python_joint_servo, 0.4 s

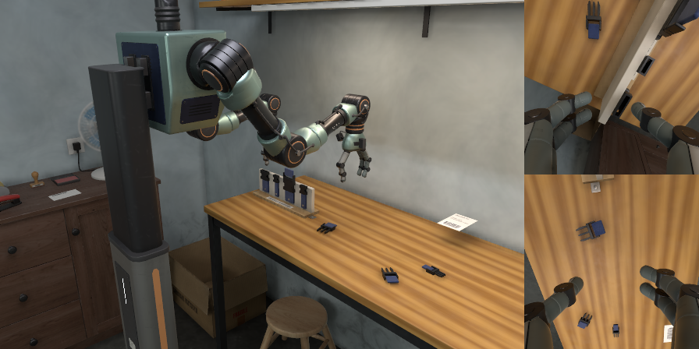R joints 34 -6 75 -5 -110 5, 578 -186 210, 0 -1 -100, 100 -6 0, 69, tips 0 -43 146, 12 42 146, -12 43 147. L joints 32 1 71 1 -103 24, 578 254 161, 0 -1 -100, -91 -42 0, 47, tips 0 33 145, 12 -32 146, -12 -32 146. Torso joints 900. Base. Camera -537 -1138 724, 57 75 -33, 79 -62 -2
right.servo_j([0.598, -0.101, 1.315, -0.088, -1.918, 0.090])
right.gripper.move(0.069)
right.move_thumb(0.000, -0.043, 0.146)
right.move_index(0.012, 0.042, 0.146)
right.move_middle(-0.012, 0.043, 0.147)
left.servo_j([0.564, 0.019, 1.230, 0.015, -1.797, 0.422])
left.gripper.move(0.047)
left.move_thumb(0.000, 0.033, 0.145)
left.move_index(0.012, -0.032, 0.146)
left.move_middle(-0.012, -0.032, 0.146)
torso.move(0.900)
base.move(0.000, 0.000, 0.000)

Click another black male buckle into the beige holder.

right.servo_j([0.583, -0.111, 1.350, -0.102, -1.934, 0.088])
right.gripper.move(0.068)
right.move_index(0.012, 0.043, 0.146)
right.move_middle(-0.012, 0.042, 0.147)
left.servo_j([0.547, 0.026, 1.265, 0.025, -1.809, 0.420])
left.gripper.move(0.048)
left.move_thumb(0.000, 0.034, 0.145)
base.move(0.070, -0.070, -0.001)
